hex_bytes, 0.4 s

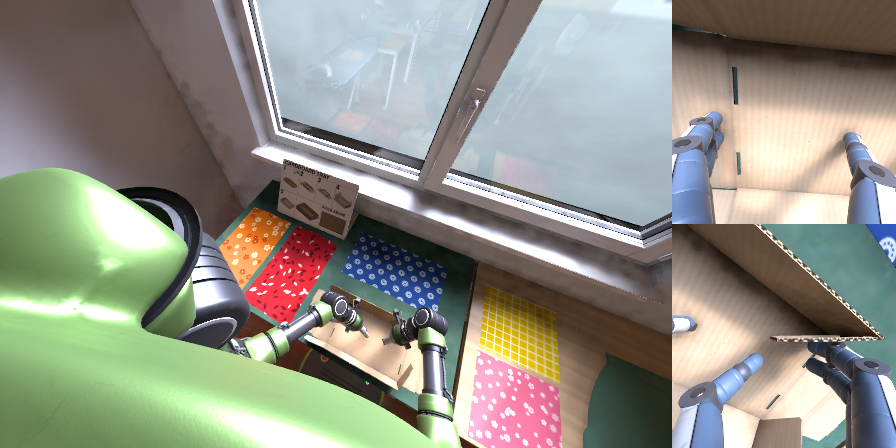R 238 968 124, 7 100 2, 96 -7 26, 47, tips 0 -32 145, 12 34 146, -12 31 147. L 56 994 173, 0 100 1, 90 0 -44, 126, tips 0 75 146, 12 -74 146, -12 -74 147. Base. Camera 1010, 0 83 56, 100 0 0

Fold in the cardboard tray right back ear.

74783A7908067F9861A128008008008007BD80380080080080980876C8008008000BF800800800800800800800800800800800800
